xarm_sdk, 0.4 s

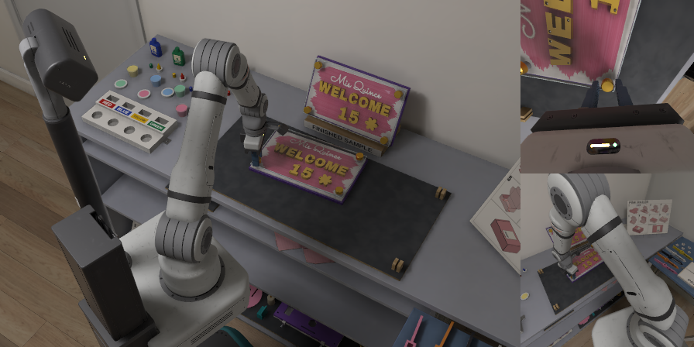R 481 266 52, 0 0 -100, -78 -63 0, 30. Base. Camera -318 -828 1487, 40 54 -74, 77 -63 -5
arm.set_servo_cartesian([480.7, 266.1, 51.5, 180.0, 0.0, -51.1])
arm.set_gripper_position(230)
base.move(0.0, 0.0, 0.0)

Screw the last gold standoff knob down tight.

arm.set_servo_cartesian([480.9, 266.3, 52.1, 179.9, 0.0, 4.0])
base.move(0.2, 0.0, 0.0)
